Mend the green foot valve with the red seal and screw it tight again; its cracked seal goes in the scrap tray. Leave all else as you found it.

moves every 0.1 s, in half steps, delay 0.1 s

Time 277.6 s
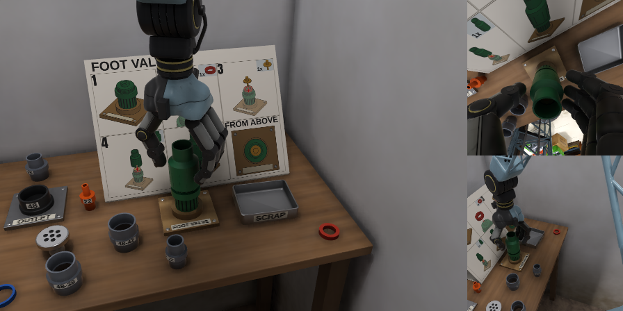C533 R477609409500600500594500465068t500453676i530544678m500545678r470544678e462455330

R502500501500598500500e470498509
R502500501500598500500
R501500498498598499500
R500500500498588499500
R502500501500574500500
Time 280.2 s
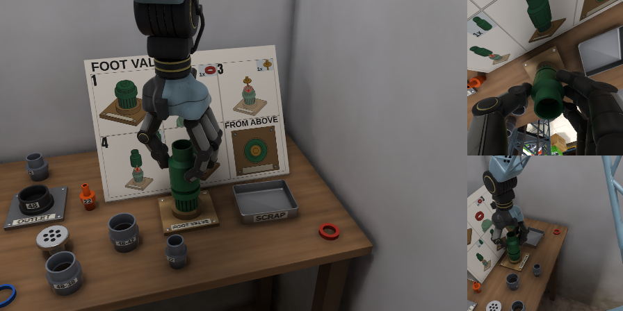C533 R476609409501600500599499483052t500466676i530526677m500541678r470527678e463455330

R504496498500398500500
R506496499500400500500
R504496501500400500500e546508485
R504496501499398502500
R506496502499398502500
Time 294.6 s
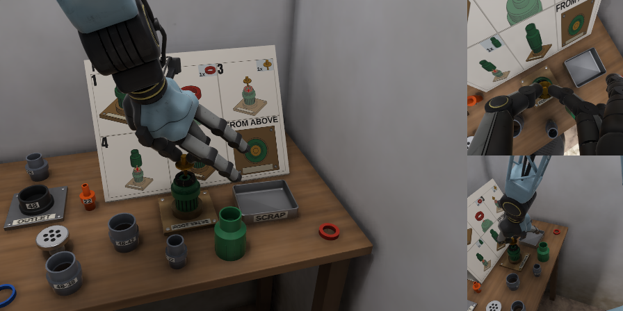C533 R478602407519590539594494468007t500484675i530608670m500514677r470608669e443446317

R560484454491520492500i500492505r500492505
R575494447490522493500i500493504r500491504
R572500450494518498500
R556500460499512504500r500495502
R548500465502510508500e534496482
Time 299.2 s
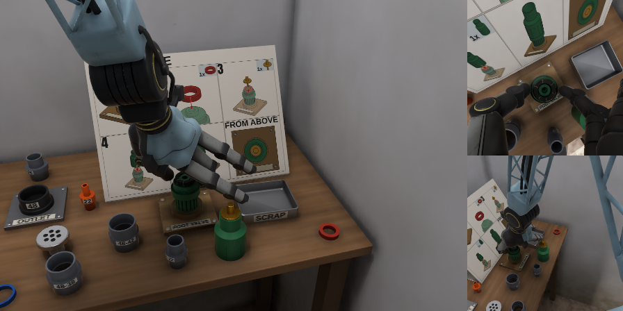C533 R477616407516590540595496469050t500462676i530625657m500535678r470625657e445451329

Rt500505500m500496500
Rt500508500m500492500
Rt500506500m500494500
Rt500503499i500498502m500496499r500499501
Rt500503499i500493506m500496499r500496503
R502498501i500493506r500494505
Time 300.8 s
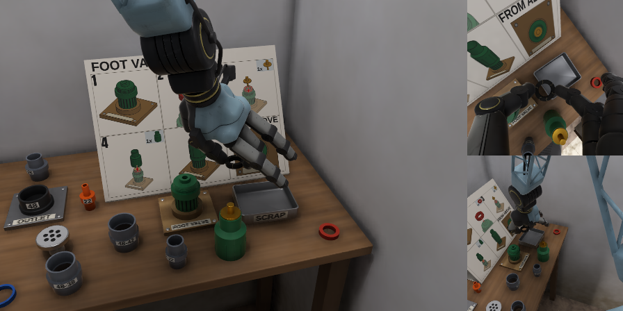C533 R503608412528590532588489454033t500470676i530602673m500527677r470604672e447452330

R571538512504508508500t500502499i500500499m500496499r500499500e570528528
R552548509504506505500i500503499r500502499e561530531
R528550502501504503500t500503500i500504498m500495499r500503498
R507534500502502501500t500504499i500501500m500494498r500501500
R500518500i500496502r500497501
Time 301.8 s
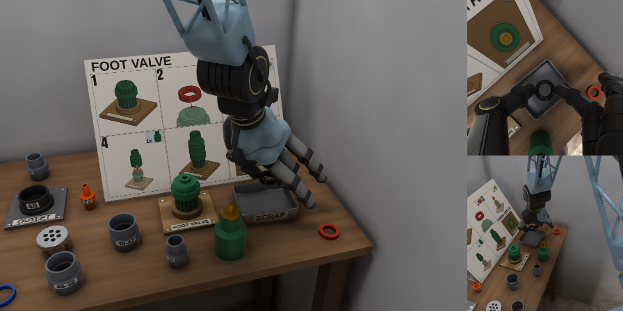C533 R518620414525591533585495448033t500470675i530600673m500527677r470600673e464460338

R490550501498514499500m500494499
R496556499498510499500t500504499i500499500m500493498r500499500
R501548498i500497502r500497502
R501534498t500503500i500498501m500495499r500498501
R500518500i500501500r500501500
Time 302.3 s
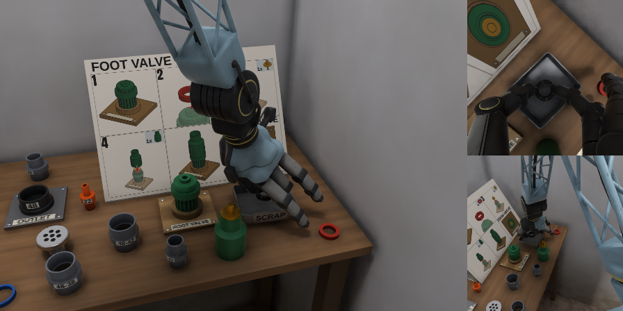C533 R517631413528591529580494441033t500470675i530603672m500527677r470602672e461466349

Ri500502499r500502499
Rt500504499
hold
Ri500501499r500501499
Rt500502500m500498500
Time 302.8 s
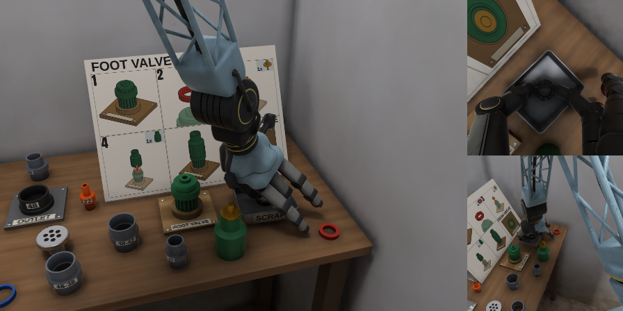C533 R517634413528591530580494441033t500470676i530604672m500527678r470604672e462468351

Rt500499500i500500501m500500499r500499500
Ri500500501m500501500r500499501
Rt500499500i500499501
R500500500500498500500t500499500m500501500
Rt500497500m500502500
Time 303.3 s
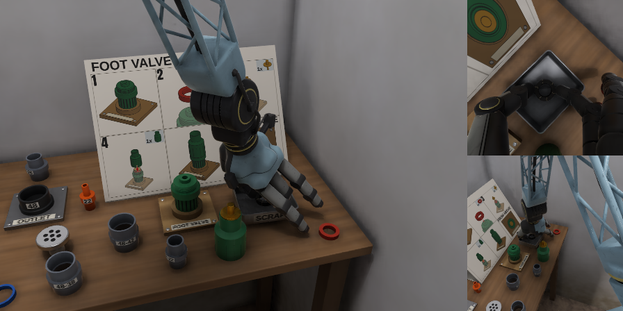C533 R517634413528591530580494441036t500469676i530604672m500529678r470603672e462468351

R501484498t500494500m500505500
R500462500t500496500i500501499m500503500r500502499
R498432499i500511493m500502500r500511493
R498410499i500514491m500501500r500516489
R501398498500502500500i500514490r500516489
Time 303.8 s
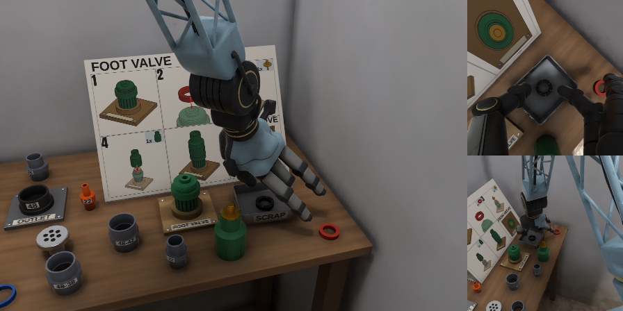C533 R517624413528591530581494442045t500465676i530610669m500532678r470609669e459463346

R500398500i500509493r500511492
R500416500i500507494r500506495
R500436500i500505495
R502464501r500502498
Ri500504496r500504496
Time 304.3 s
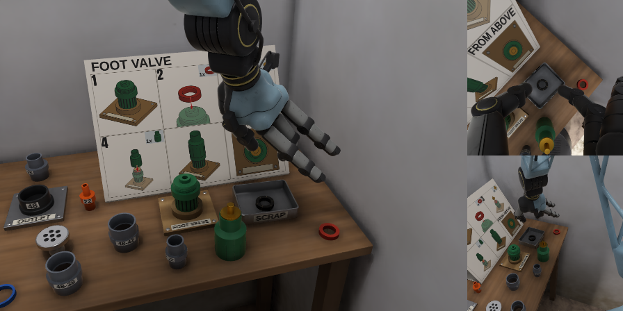C533 R517602413529591530580494441045t500464676i530621660m500533678r470621660e450453331

Ri500503497
Ri500503497
Ri500503497r500504496
Rt500495502i500503497m500505502
Rt500480505i500503497m500521505
Rt500463505i500503497m500540504
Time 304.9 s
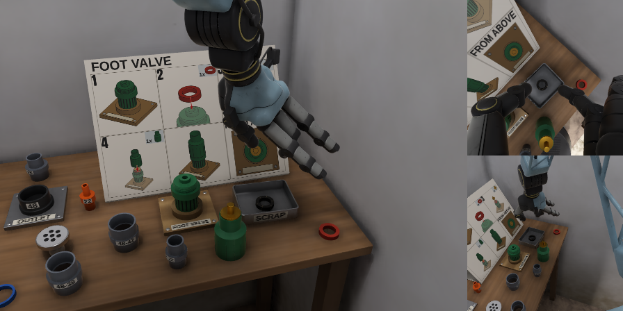C533 R517602413528591530580494441051t500462677i530618663m500536679r470622659e450452330

Rt500452499i500503497m500543499
Rt500459495m500537495
Rt500476494i500505496m500521495
Rt500489496
Rt500495498
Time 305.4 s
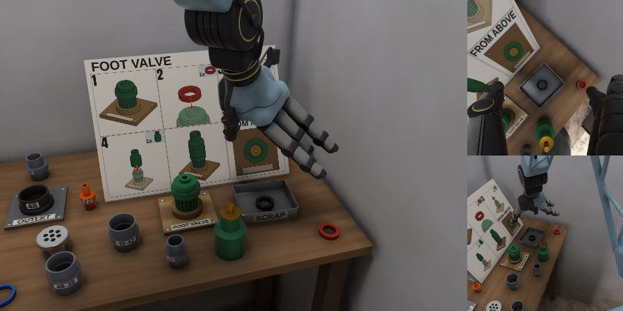C533 R517602413528591530580494441152t500411677i530617664m500589679r470622659e450452330

Rt500498499i500506494m500500499r500503497
R511500491501516503500t500503499m500496500
R526500479499538504500t500507500m500493500e475508519
R539500471498556506500t500509499m500491500
R548500465498566506500t500510500m500490500
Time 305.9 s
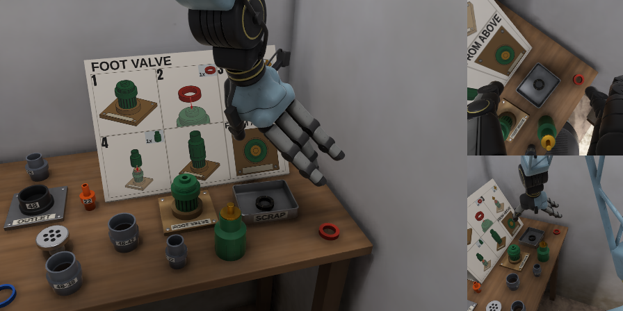C533 R520602411531592525569496428148t500413676i530619662m500584678r470621660e448453332

R553502461498572506500t500510500m500490500
R554502459498574506500t500508500m500490500
R554504459498574506500t500506500m500489500
R556508460497574508500t500506500m500489500
R553524464497572505500t500507500m500489500
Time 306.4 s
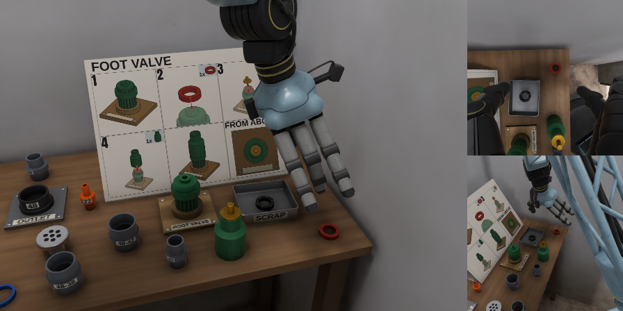C533 R534602400534594503512499401119t500426677i530619662m500567678r470621660e440460345

R551546464497568505500t500508499m500489500
R538566472498556503500t500508499m500489500
R528578480499540502500t500508499m500488500
R514572490497524501500t500508500m500488496
R505556496498512499500t500509500m500488491
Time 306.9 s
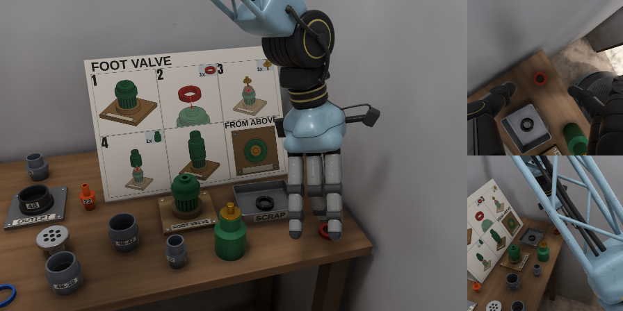C533 R544617392527595486463497407090t500436676i530619662m500550678r470621660e443476363

R500530500t500510500m500489486
R498512499t500510500m500493489
Rt500509499m500496493
Rt500510494m500497495
Rt500511489
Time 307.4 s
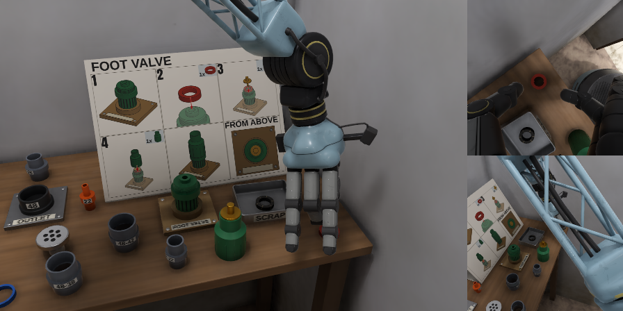C533 R544622392527595485460497409063t500450675i530619662m500535663r470621660e444481368

Rt500511485
Rt500508491m500499499r500503497
Rt500505500i500503497m500492497r500501499
R503500499t500496504i500506495m500501500r500504496
R512512503t500498498
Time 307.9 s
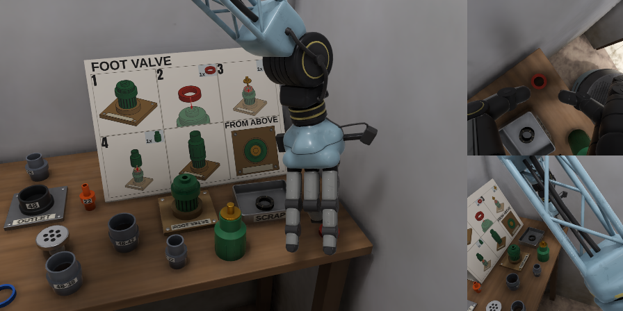C533 R544622392527595485460497408043t500464663i530618662m500530658r470620661e444481368

R523528506t500500495i500505496r500503497
R524548507i500503497r500503497e537528520
R517560504t500501497i500501499e536532522
R508560503502500501500r500503497e529534522
R502554501r500506494e518530520
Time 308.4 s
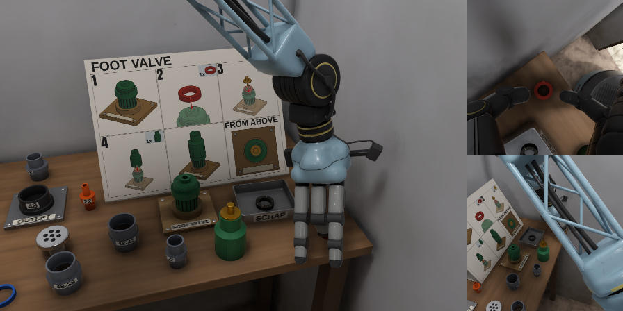C533 R548633393527595484460496409048t500463659i530624657m500534660r470618662e450487372

R500538500e513520513
R498524499r500507494e507512507
R498512499e503506502
Rr500504497e503502499
Rt500500501r500502498
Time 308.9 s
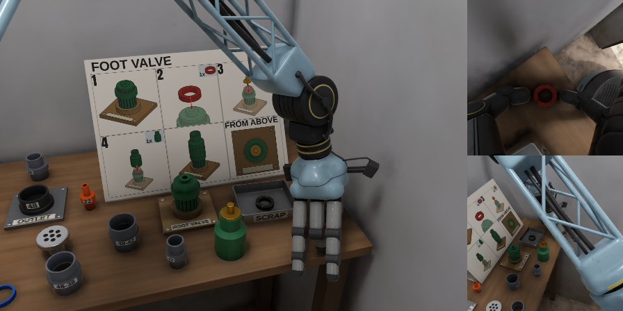C533 R549640394527595485460497409047t500464657i530625657m500534660r470623658e453492375

hold
Rm500499500
Rt500504501m500495500r500501499
Rt500507501m500492500
Rt500510501m500490500
Rt500501501m500499500
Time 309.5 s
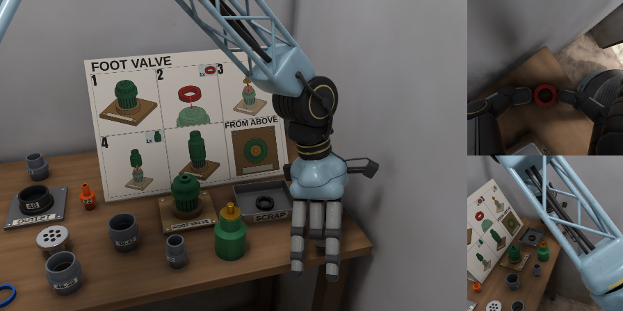C533 R548640394527595486460497408037t500468657i530625657m500528660r470624657e453492375

Rt500502500i500497503m500498499r500496503
Rt500502499i500493506m500496498r500493506
R501496498i500493506r500492506
R499484497t500503500i500492506m500495498r500492506
R501468498i500492506m500496499r500492506
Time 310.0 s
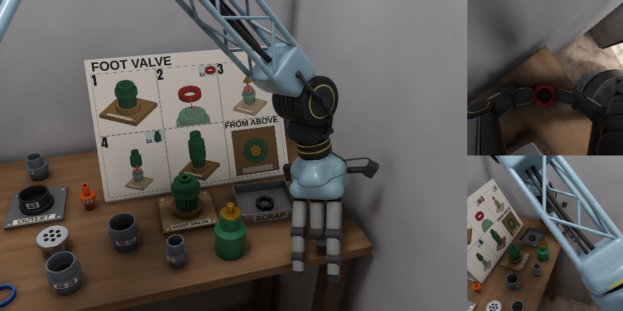C533 R549639394527595485460497408033t500470657i530618662m500527659r470617663e453492375

R500454500t500502500i500492506m500498500r500492505
R499436502i500494504r500492505
R497420501500498500500i500498501r500496503
R487410501501492498500i500501499m500497499r500500501
R477410502504482498500i500499500m500496499r500501499
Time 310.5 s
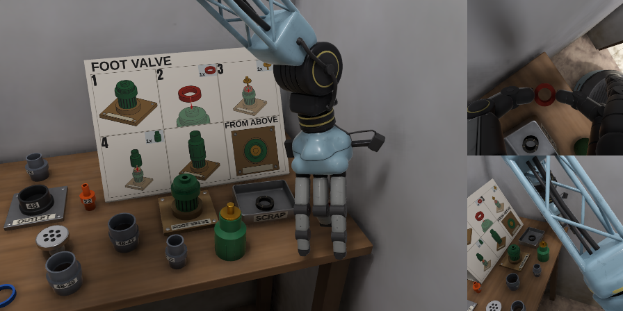C533 R548624394527595486461497408033t500471657i530609669m500527660r470608670e449484370

R459424504507468497500t500503499i500497501r500499500
R445440504511456495500i500495503m500495498r500498501
R433462506513448495500t500504499i500494503m500495498r500495503
R431478509515446496500i500493504m500494498r500492504
R435492507512446496500i500492504r500492504
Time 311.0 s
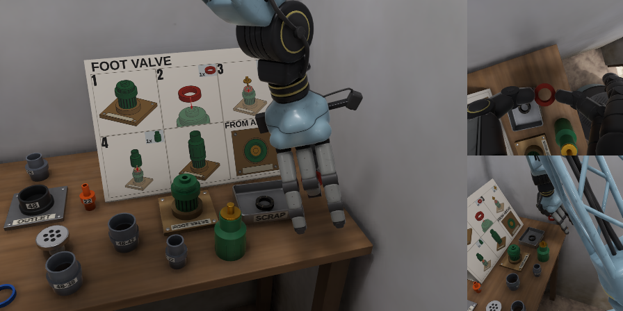C533 R535608396533594505495507400032t500471658i530604671m500526660r470605671e442464350

R435496507512446496500i500493504r500493503
R435498507509448497500r500495503
R439498507507452497500e536468435
R441500509506454499500e534476446
R437498508504454498500
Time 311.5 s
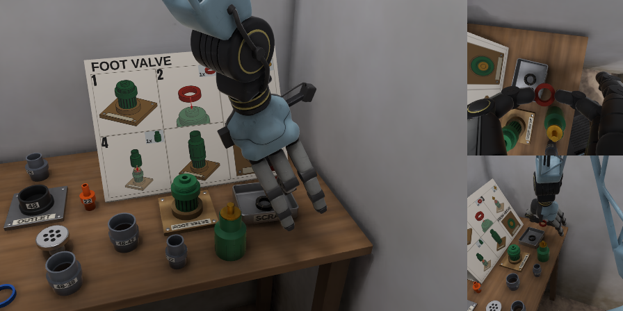C533 R519608398529592526541513410031t500471658i530596676m500526660r470596676e448452330

R431498506499448497500
R421498510498440496500t500504498i500499500r500499500e532484452
R410500512493434496500e519488465
R400500512487428494500e499492480
R395502513483426493500
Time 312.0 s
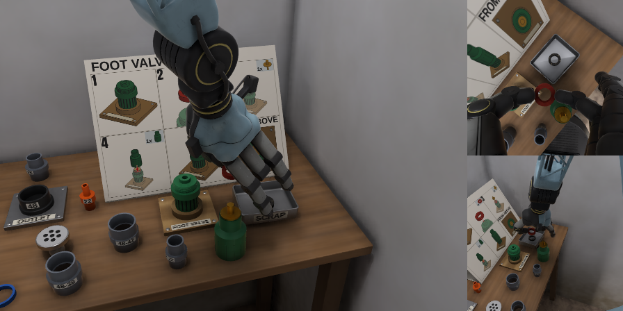C533 R498608401516592535581508442031t500472657i530595676m500526660r470594676e454448319

R399510514483426493500
R420518511487436491500
R449526507493450493500
R473522504498470496500
hold
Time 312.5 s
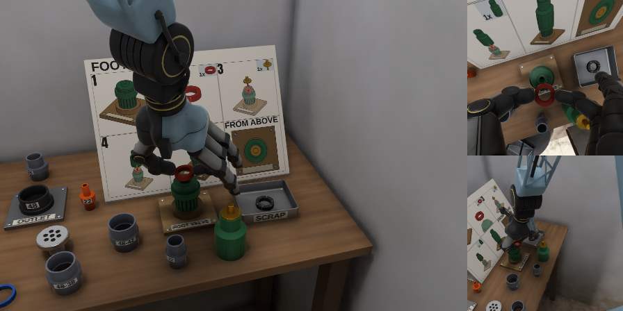C533 R478612403506595531600496493031t500472657i530595676m500526660r470594676e452448321

R498502499
Rt500502499i500503499m500497499r500503499
Ri500508496m500498500r500508496
R501504513i500510495r500511495
R502508530i500510495m500497499r500510495
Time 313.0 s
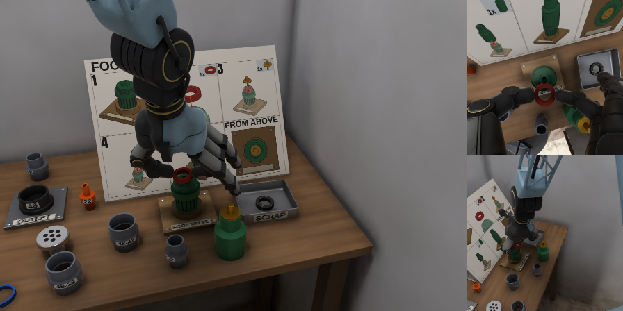C533 R477612403505595531600497495031t500472657i530600674m500526660r470599674e454449321

R501514534i500507496r500507496
R502516523
R501518510i500503498r500503498
R499516504
R500516500
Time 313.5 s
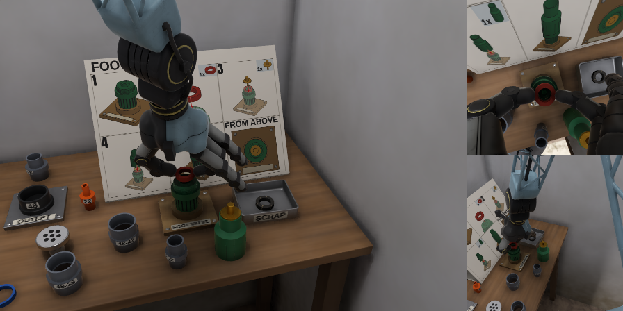C533 R478616409505595531600497495031t500472657i530609669m500526661r470609669e455452328

R501514498
R501510498
hold
hold
hold
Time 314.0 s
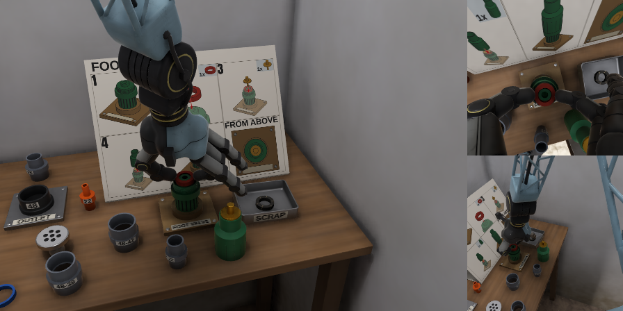C533 R477619409505595531600497495031t500472657i530610668m500526660r470609669e456453330

R500500500500498500500t500501500m500499500
Rt500499500m500501500
hold
Rt500498500m500501500
R500498500m500502500
R501480498t500495500m500504500
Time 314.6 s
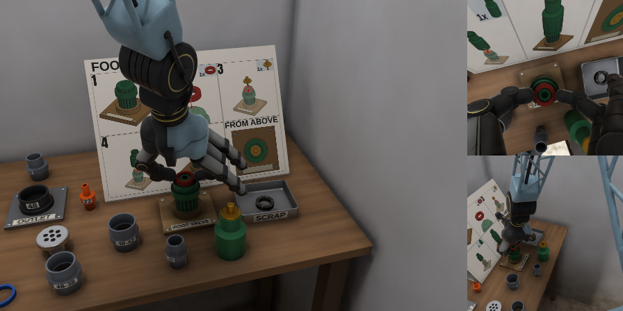C533 R477619409505595531600497496034t500470657i530610668m500527660r470609669e457453330

R503460495500502500500t500493501i500506496m500506500r500506496
R515446478500512500500t500495501i500510493r500511492
R531450461503522499500i500511491r500512491
R547466438504532498500i500509493r500509493
R559484419505542496500i500506495
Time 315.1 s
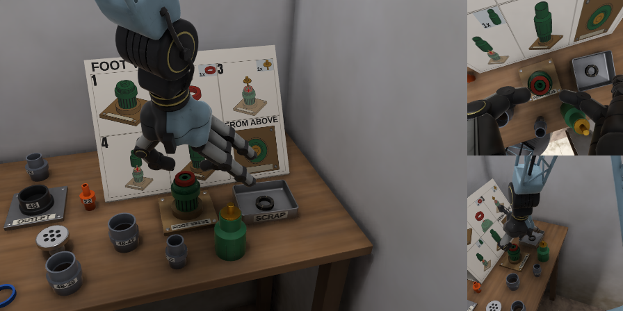C533 R481609405507595531599497488046t500465658i530618662m500533660r470619662e451448321

R564496413505546496500r500503498
R564500415503544495500i500501499
R555502429502536497500
R538502451501526498500r500501499
R522502474499516497500
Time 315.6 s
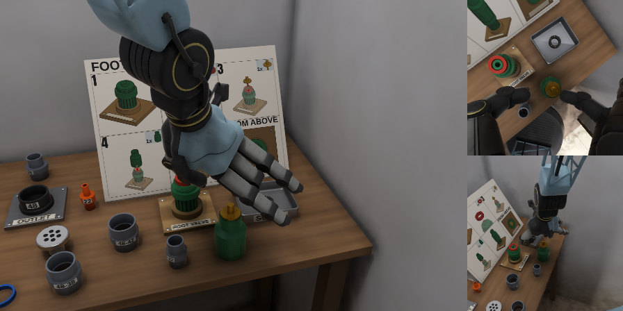C533 R496607385521593531588496454047t500464658i530624657m500534660r470624658e446444312

R507504490
Rr500502498
R501502498
hold
hold
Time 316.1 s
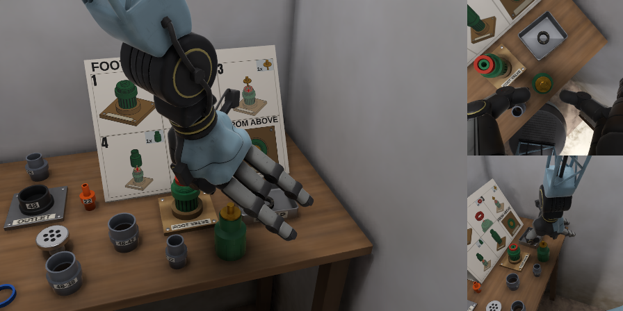C533 R499607381524593529585495447047t500464658i530624657m500534660r470623659e444444312

R507512512t500502500m500496500r500502498
R511522519t500506500m500493500
R512534518t500509500m500490500
R504538508t500506500m500495500
R502532501t500504500m500495500
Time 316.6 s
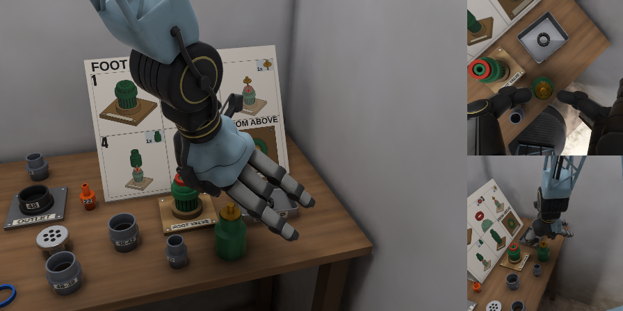C533 R500611384524593528585494448036t500469658i530624657m500528661r470622659e448447318

R500522500t500503500
R500508500
Rt500500499
R500500500t500501499i500498501m500496498r500502498
Ri500501500m500500499r500503497
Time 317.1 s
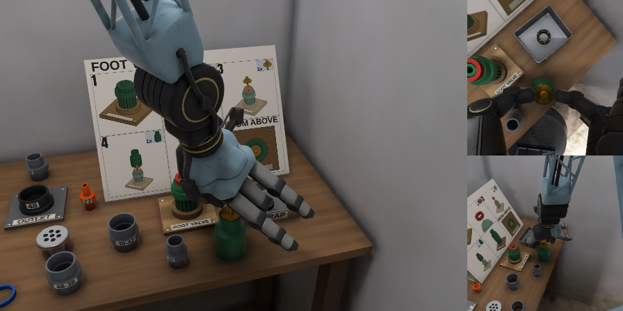C533 R501616384524593529585495448026t500473658i530624658m500522660r470622660e452449321

Rt500504500m500499500r500503497
Rt500505501m500496501
hold
Rt500504500m500495500
Rt500504500m500495500
Rt500504500m500495500
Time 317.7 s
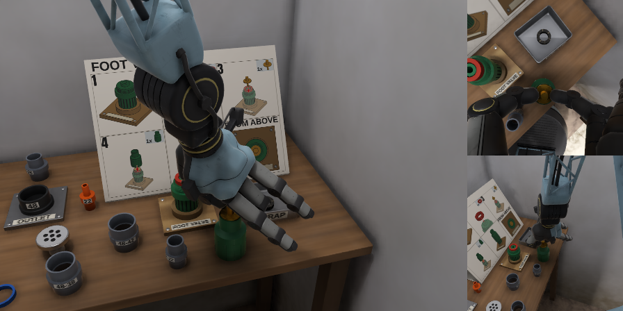C533 R501616384524593529585495448016t500478658i530624657m500517660r470621660e452449321

Rt500504500m500495500
Rt500501500m500500499
Rt500502498i500499501m500496497r500503498
Rt500504496i500494505m500492495r500499501
R500498500t500506496i500493506m500488494r500494505
